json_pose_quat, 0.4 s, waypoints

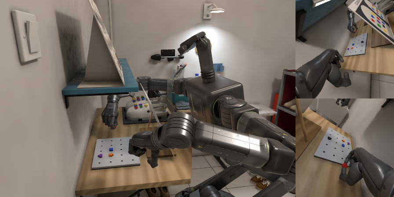R 548 -92 49, 1 15 -99, 31 94 14, 7, tips 18 30 106, 18 61 108, 7 44 66, -9 41 60, -21 41 54. L 469 329 129, 15 -23 -96, -50 82 -27, 23, tips 16 -20 106, 16 -73 107, 6 -44 74, -10 -40 66, -21 -39 59. Base. Camera 568 913 514, -19 -94 -29, -98 20 -1
{"right": {"position": [0.548, -0.092, 0.049], "rotation": [0.007, -0.156, -0.985, -0.073], "gripper": 0.007, "thumb": [0.018, 0.030, 0.106], "index": [0.018, 0.061, 0.108], "middle": [0.007, 0.044, 0.066], "ring": [-0.009, 0.041, 0.060], "little": [-0.021, 0.041, 0.054]}, "left": {"position": [0.469, 0.329, 0.129], "rotation": [0.040, -0.270, 0.953, -0.131], "gripper": 0.023, "thumb": [0.016, -0.020, 0.106], "index": [0.016, -0.073, 0.107], "middle": [0.006, -0.044, 0.074], "ring": [-0.010, -0.040, 0.066], "little": [-0.021, -0.039, 0.059]}, "base": [0.000, 0.000, 0.000]}

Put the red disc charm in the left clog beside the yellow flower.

{"right": {"position": [0.457, -0.219, 0.104], "rotation": [-0.033, -0.313, -0.941, -0.123], "gripper": 0.004, "thumb": [0.018, 0.031, 0.106], "index": [0.019, 0.057, 0.106], "middle": [0.006, 0.044, 0.066], "ring": [-0.010, 0.041, 0.059], "little": [-0.021, 0.041, 0.053]}, "left": {"position": [0.468, 0.329, 0.130], "rotation": [0.041, -0.270, 0.953, -0.131], "thumb": [0.017, -0.020, 0.106], "index": [0.017, -0.074, 0.107], "middle": [0.006, -0.044, 0.073], "little": [-0.021, -0.039, 0.060]}}
